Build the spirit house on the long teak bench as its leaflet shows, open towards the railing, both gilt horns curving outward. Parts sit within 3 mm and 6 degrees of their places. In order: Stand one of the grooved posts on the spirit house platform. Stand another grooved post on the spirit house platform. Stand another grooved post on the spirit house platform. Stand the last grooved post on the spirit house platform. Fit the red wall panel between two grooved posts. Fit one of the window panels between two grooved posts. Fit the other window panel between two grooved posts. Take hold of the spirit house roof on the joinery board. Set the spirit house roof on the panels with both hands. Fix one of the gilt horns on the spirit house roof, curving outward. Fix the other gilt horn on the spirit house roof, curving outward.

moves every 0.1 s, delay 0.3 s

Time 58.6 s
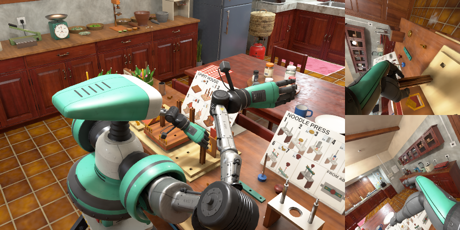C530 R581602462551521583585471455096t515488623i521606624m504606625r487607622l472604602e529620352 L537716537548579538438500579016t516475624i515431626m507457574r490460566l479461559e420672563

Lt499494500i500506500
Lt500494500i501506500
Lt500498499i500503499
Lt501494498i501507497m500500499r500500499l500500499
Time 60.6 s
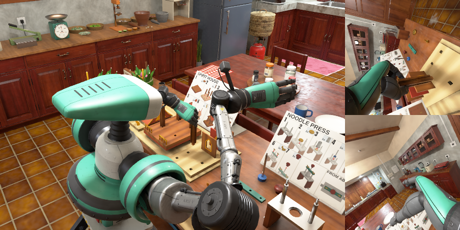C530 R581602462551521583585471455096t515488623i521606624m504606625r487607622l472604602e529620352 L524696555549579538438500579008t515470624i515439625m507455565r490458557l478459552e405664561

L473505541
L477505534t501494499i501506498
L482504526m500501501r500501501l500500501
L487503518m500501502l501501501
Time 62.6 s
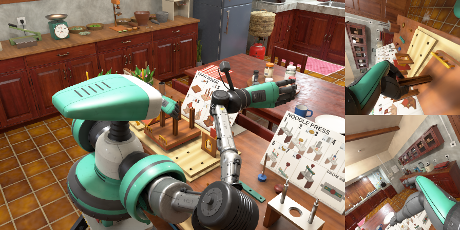C530 R581602462551521583585471455096t515488623i521606624m504606625r487607622l472604602e529620352 L503707586547579539438498579008t516471625i516439626m507456565r490458558l479459552e391660556

Lt500492498i501507498l500500501
Li501508498r500500499l500499500
Lt501490497i502509497m500500499r500499498l500499499
Lt501489497i502510497
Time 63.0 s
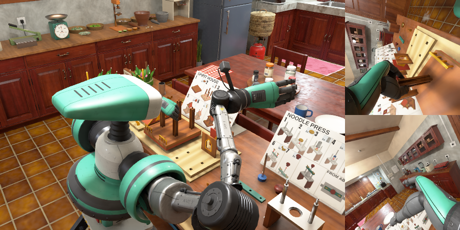C530 R581602462551521583585471455096t515488623i521606624m504606625r487607622l472604602e529620352 L503708586547579539438498579008t515471625i516440626m507456565r490458558l479459552e391660556

Lt501488496i502512496m500499498
Lt501487496l500500499
Lt501490497i501509497
Lt500497499i500503499m500501501
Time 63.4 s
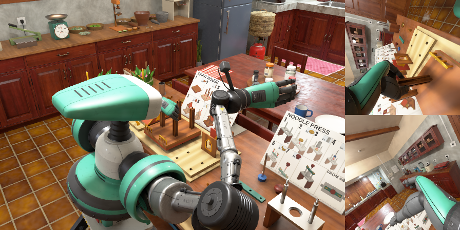C530 R581602462551521583585471455096t515488623i521606624m504606625r487607622l472604602e529620352 L503708586547579539438498579007t515470624i516440625m507456564r490457557l478458552e391660556

Lt500501500i500499500l500500501
Lt500501500i500499500
Lt500502500i500498500
Lt500502500i500498500
L500500500t500506500i500493500m500500502r500501502l501500501
Lt500509500i500489500m500499504r500502504l500500501
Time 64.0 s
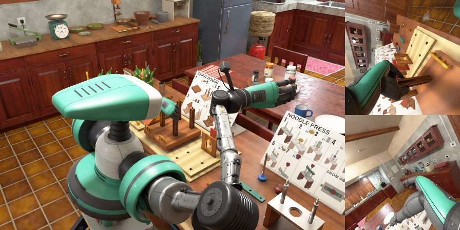C530 R581602462551521583585471455096t515488623i521606624m504606625r487607622l472604602e529620352 L503708586547579539438498579010t515472624i515438626m507456564r490457557l478458552e391660556

Lt500506500m500500504r500501503l501503503
Lm499500506l500501503
Lm499501505r500500502
Lm500501505l500500502
L500498500m500500502r500500502
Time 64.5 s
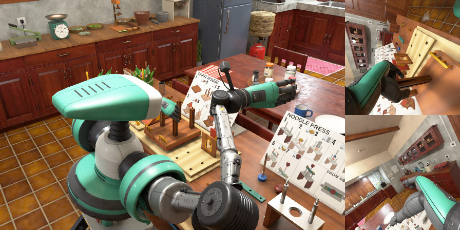C530 R581602462551521583585471455096t515488623i521606624m504606625r487607622l472604602e529620352 L503708586547579539438498579023t515480624i515428626m507455568r490459560l478459553e391660556

L499492499m500500501r500500502l500500502
L498485499m500500501r500500502
L497476498r500500502l501500502
L497470497r500500502l501500501
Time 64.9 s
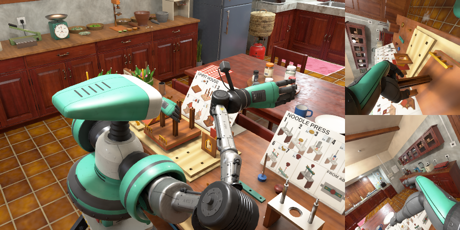C530 R581602462551521583585471455096t515488623i521606624m504606625r487607622l472604602e529620352 L503708586547579539438498579024t515480624i515426626m506456574r490459562l478460557e391660556

L497469497
L497472498r500501501l500501501
L498478499r500501501
L498485499
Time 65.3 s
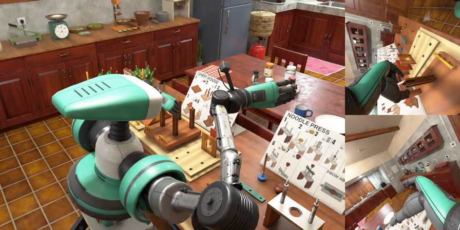C530 R581602462551521583585471455096t515488623i521606624m504606625r487607622l472604602e529620352 L502699585547579539438498579024t515480624i515426626m506457574r490459565l479460558e390659555

L499492499
hold
hold
hold
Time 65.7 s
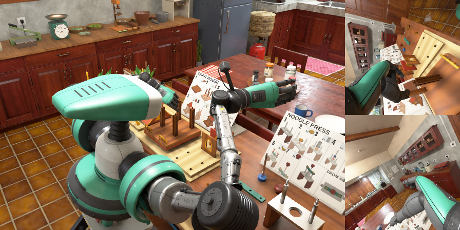C530 R581602462551521583585471455096t515488623i521606624m504606625r487607622l472604602e529620352 L501690585547579539438498579024t515480624i515426626m506457574r490460566l478461559e389657555

Lt500501500i500499500
Lt500508501i501491501m499499511
Lt500519502i504481502m498490532
Lt500526499i507473499m499462546
Lt501523497i506482498m501441536
Li504488497m502457518
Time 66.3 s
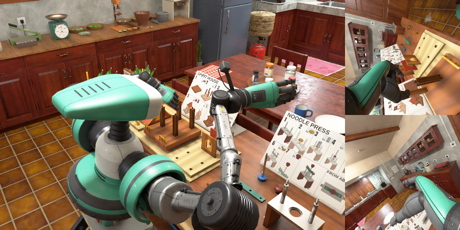C530 R581602462551521583585471455096t515488623i521606624m504606625r487607622l472604602e529620352 L501689584547579539438498579032t515485625i516420626m506457582r490460566l478461559e389657555

Lm502476502
Lm500489499
hold
Lm500496500
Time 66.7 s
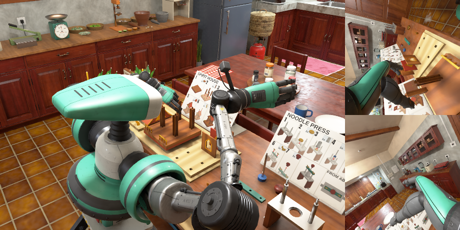C530 R581602462551521583585471455096t515488623i521606624m504606625r487607622l472604602e529620352 L501689584547579539438498579095t515510623i523397625m506404626r490460566l478461559e389657555

L501500500500499500500t500491501i500503501m500504500
L504500499500497500500t500486501i500509501m500511500
L508501497500494500500t499484501i500511501m500512500
L512501495499490500500t499486500i501512500m500512500
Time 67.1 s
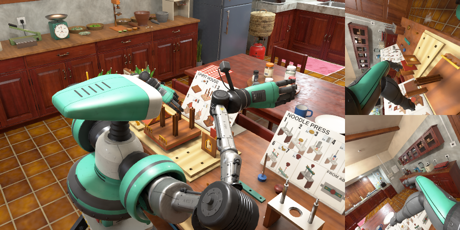C530 R581602462551521583585471455096t515488623i521606624m504606625r487607622l472604602e529620352 L501689584547579539438498579096t515512623i523394624m506394625r490460566l478461559e389657555

L516502494498487501500t500486500i501511500m500512500
L520502493498484501500t500486500i500511500m500512500
L523502492498483500500t500486500i500512500m500512500e515504508
L524501491499482500500t500489500i500511500m500512500e517503508
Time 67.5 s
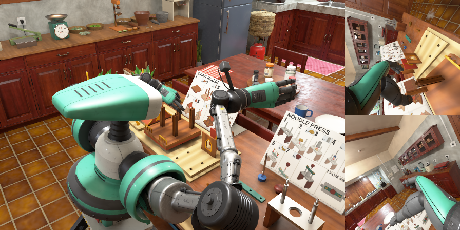C530 R581602462551521583585471455096t515488623i521606624m504606625r487607622l472604602e529620352 L504690583542580543430498572069t515493624i524408625m506409625r490460566l478461559e391658556

L524501491499481500500t500491500i500512500m500512500
L523502492498481500500t500499500i500512500m500511500
L524502492498481500500t500498500i500506500m500505500
L524502492498481500500t500501500i500503500
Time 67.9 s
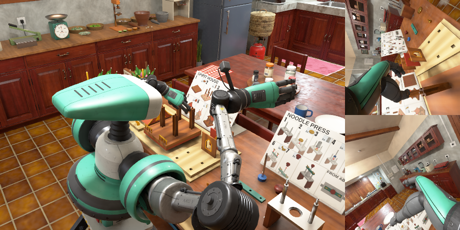C530 R581602462551521583585471455096t515488623i521606624m504606625r487607622l472604602e529620352 L512691581532581549417499556041t515478624i524422626m506423625r490460566l478461559e397660558

L524502492498481500500t500496499i500502499m500502499
L524502493498481500500t500499500i500503500m500502500
L524502493499481500500t500498500i500502500m500501500
L524503493499481501500t501494499i499504499m500503499r500500498l501500499
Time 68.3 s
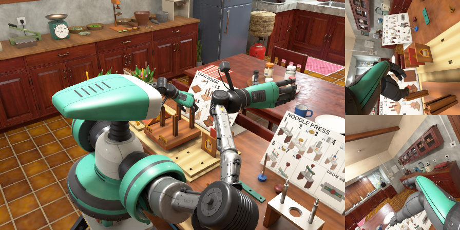C530 R581602462551521583585471455096t515488623i521606624m504606625r487607622l472604602e529620352 L523692578516583553404500528028t515475624i524432626m506432625r490460566l478461559e411663563

L524503493498481501500t500499500i500501500m500501500r499500500l501500500
L524503493498481500500t500496499i500502499m500503499r500500499l500500499
L524504492498481500500t500502501i500498501m500499501r500500501l500500501
L525507492499482500500t500502501e542501493
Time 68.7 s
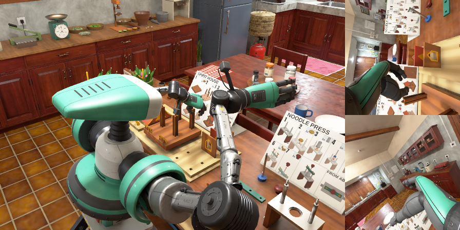C530 R581602462551521583585471455096t515488623i521606624m504606625r487607622l472604602e529620352 L532693575501585553400500502020t515470624i523436625m506435625r490460565l479461559e428666564

L525510492499482500500e541501491
L526514493499482500500e541503488
L526518492498483499500
L527520492499483499500
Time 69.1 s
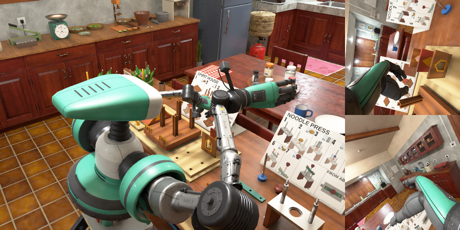C530 R581602462551521583584471455096t515488623i521606624m504606625r487607622l472604602e529620352 L541696572487586549403499476022t515472624i523434626m506435625r490460566l479461560e445667561

L526521492499484499500
L523520493499486499500
L518516495499488499500
L513512496500491499500
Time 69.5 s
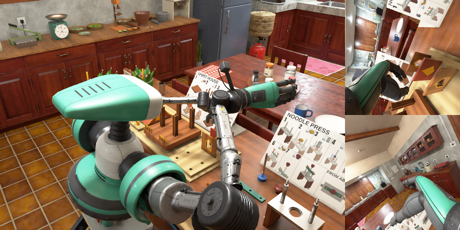C530 R581602462551521583585471455096t515488623i521606624m504606625r487607622l472604602e529620352 L551702569477587543411499455023t515472625i523434626m506434625r490460566l479461560e457669556

L509507497500495499500
L504503499
hold
L500500500500500500500
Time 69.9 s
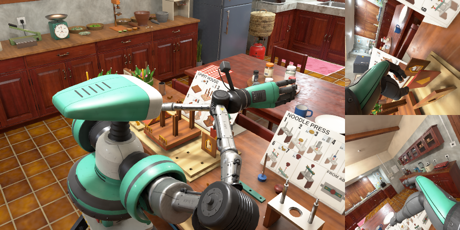C530 R581602462551521583585471455096t515488623i521606624m504606625r487607622l472604602e529620352 L559709566471588537421499439023t515472625i523434626m506434625r490460566l479461560e470671548

hold
hold
hold
L499506500
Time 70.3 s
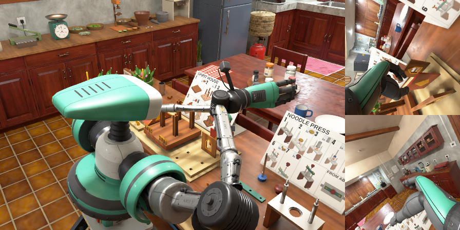C530 R581602462551521583585471455096t515488623i521606624m504606625r487607622l472604602e529620352 L559710566470588537421500438023t515472625i523434626m506434625r490460566l479461560e470671548

L498513500499500500500
L498518499
L499518500
L500516500
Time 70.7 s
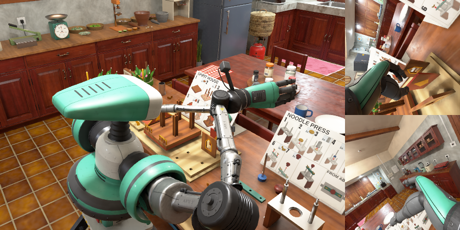C530 R581602462551521583585471455096t515488623i521606624m504606625r487607622l472604602e529620352 L559712566470588537421499438023t515472625i523434626m506434625r490460566l479461560e470673548

L500511500
L500506499
hold
hold
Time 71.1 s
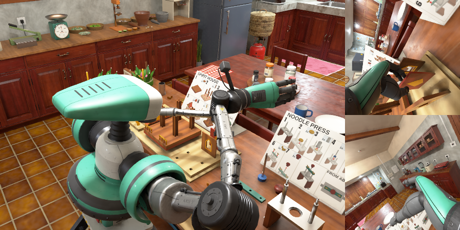C530 R581602462551521583585471455096t515488623i521606624m504606625r487607622l472604602e529620352 L559718566470588536421499438023t515472625i523434626m506434625r490460566l479461560e469675548

hold
Lt500494500i500506500m500505500
hold
Lt500494500i500507500m500506500
Lt500495500i500507500m500505500
Lt500495500i500507500m500505500
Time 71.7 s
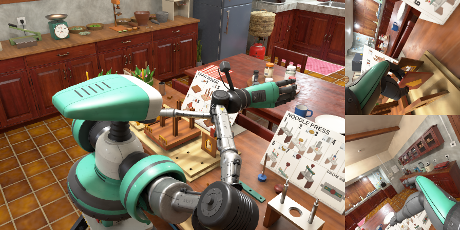C530 R581602462551521583585471455096t515488623i521606624m504606625r487607622l472604602e529620352 L559719566470588536421499438017t515469625i523437626m506437626r490460566l479461560e469676547

Lt500495500i500507500m500506500
Lt500498500i500503500m500506500
Lt500497499i500504498m500501499
Lt500492497i499506497m500501498r500500499l500500499
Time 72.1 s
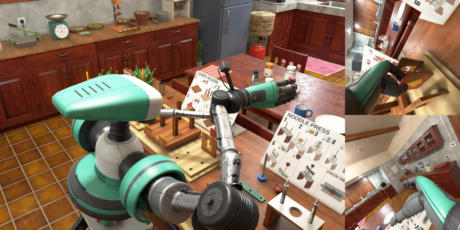C530 R581602462551521583585471455096t515488623i521606624m504606625r487607622l472604602e529620352 L559719566470588536421499438006t515464625i524444626m506443626r490460566l479461560e469676547

Lt501486496m500502498r500500497l501500497
L500495500m500503498
L500487500t501488496m500502499r500500497l501499497
L500479500r500500497l501500497e500488503
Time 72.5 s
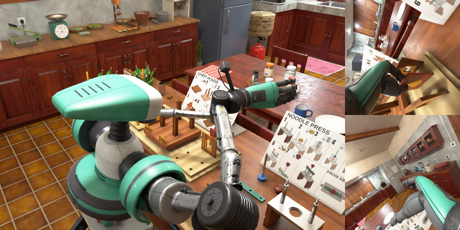C530 R581602462551521583585471455096t515488623i521606624m504606625r487607622l472604602e529620352 L559719566470588536421499438003t515465625i524448626m506446625r490460566l479461560e469676547

L499474500
L498467502r500500497l500500498
L496461505499500499500
L493455509t503488497i499502499m499504498r500499497l500499498
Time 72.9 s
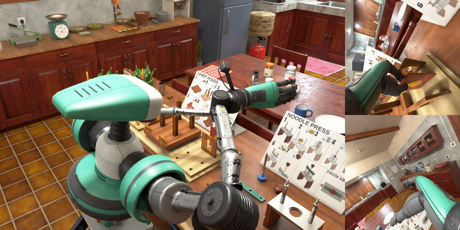C530 R581602462551521583585471455096t515488623i521606624m504606625r487607622l472604602e529620352 L559715566470588536421499438002t515464625i524448626m506447624r490460562l479461556e470674548

L490451512499500499500
L489448513499500499500
L488447514498500499500r499499499l500499499e494475506
L487449516e494475505
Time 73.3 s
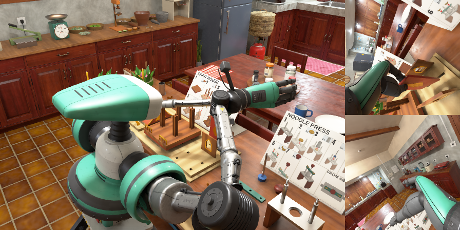C530 R581602462551521583585471455096t515488623i521606624m504606625r487607622l472604602e529620352 L557698569471589536421499438002t514464625i524449626m506446625r490460558l479460553e468666551

L484451519498500499500e491477506
L479458525498500499500i500502499r500499499l500499499
L474467533498500498500
L469480539497499498500
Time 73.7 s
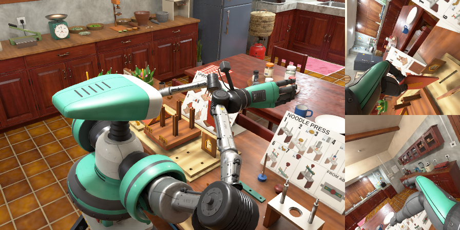C530 R581602462551521583585471455096t515488623i521606624m504606625r487607622l472604602e529620352 L552677575473590534421499438002t514464625i523449626m506446625r490459557l478459552e465656553

L466491542497499498500
L465499542497500498500
L465503543498500498500
L466504542498500498500e468503510
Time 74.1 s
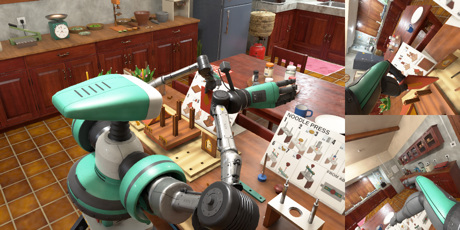C530 R581602462551521583585471455096t515488623i521606624m504606625r487607622l472604602e529620352 L541665588475592530422499438002t514464625i524449626m506446625r490458556l478458551e455654558

L466504541497500498500t504488496r500499499
L469503537497500498500
L474503532498500498500
L480502525
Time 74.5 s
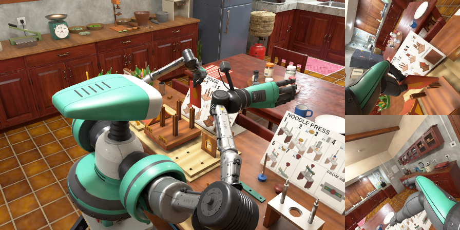C530 R581602462551521583585471455096t515488623i521606624m504606625r487607622l472604602e529620352 L527667605478594527422499438002t514464625i524449626m506446625r490458556l478458551e442656562

L487501517499500499500
L492500510
hold
hold
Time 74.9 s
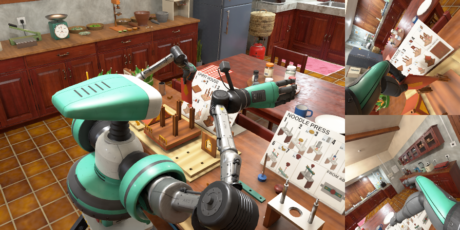C530 R581602462551521583585471455096t515488623i521606624m504606625r487607622l472604602e529620352 L518668617480595524421499438002t515464625i524449626m506446625r490457556l478458551e437657563

hold
hold
hold
L500501500501498499500
